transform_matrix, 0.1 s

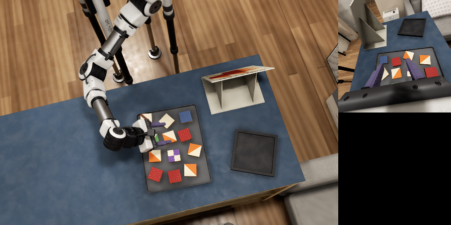R 671 -235 186, 18 72 -67, 95 -30 -6, 61. Base. Camera 1032 -360 1433, -32 14 -94, 58 81 -7
matrix: 0.243 0.953 0.182 0.671 0.628 -0.297 0.720 -0.235 0.740 -0.060 -0.670 0.186; gripper: 0.061
base: 0.000 0.000 0.000

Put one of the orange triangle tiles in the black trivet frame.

matrix: 0.229 0.956 0.183 0.649 0.709 -0.293 0.642 -0.220 0.667 -0.017 -0.745 0.151
